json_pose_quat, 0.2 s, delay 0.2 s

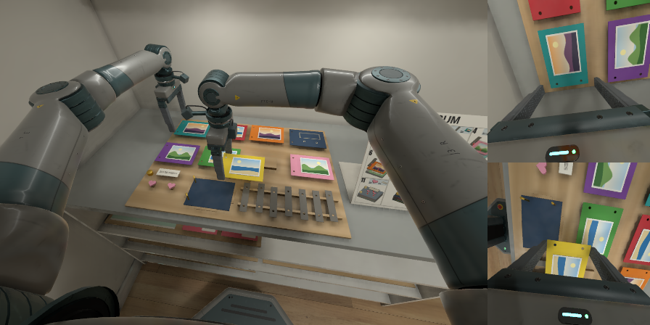R 540 140 75, 1 -1 -100, 100 0 1, 109. L 778 410 61, 0 0 -100, -100 0 0, 128. Base. Head 9 47. Camera 136 14 529, 67 10 -73, 15 -99 0
{"right": {"position": [0.540, 0.140, 0.075], "rotation": [0.004, 0.707, 0.707, 0.000], "gripper": 0.109}, "left": {"position": [0.778, 0.410, 0.061], "rotation": [0.002, 0.707, -0.707, 0.001], "gripper": 0.128}, "base": [0.000, 0.000, 0.000], "head": [0.150, 0.819]}

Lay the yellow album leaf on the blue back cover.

{"right": {"position": [0.459, 0.218, 0.080], "rotation": [0.002, 0.706, 0.708, 0.000], "gripper": 0.103}}
